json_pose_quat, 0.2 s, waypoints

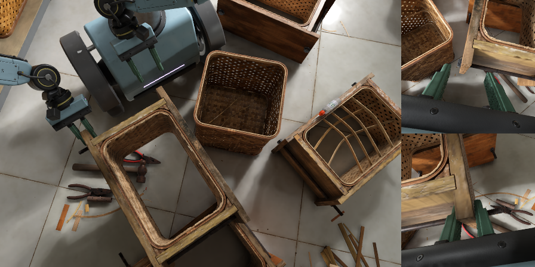R 295 -328 370, 72 0 -70, 0 -100 0, 21. L 247 -76 455, 59 2 -81, 1 -100 -2, 55. Camera 656 -173 1179, -23 16 -96, 54 84 1
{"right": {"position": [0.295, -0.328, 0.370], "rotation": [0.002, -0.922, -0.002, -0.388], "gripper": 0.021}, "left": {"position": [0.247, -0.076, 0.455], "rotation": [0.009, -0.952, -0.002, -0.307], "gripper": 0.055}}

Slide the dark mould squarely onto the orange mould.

{"right": {"position": [0.294, -0.327, 0.377], "rotation": [0.000, -0.922, 0.000, -0.387], "gripper": 0.000}, "left": {"position": [0.249, -0.076, 0.451], "rotation": [0.005, -0.952, -0.003, -0.305]}}
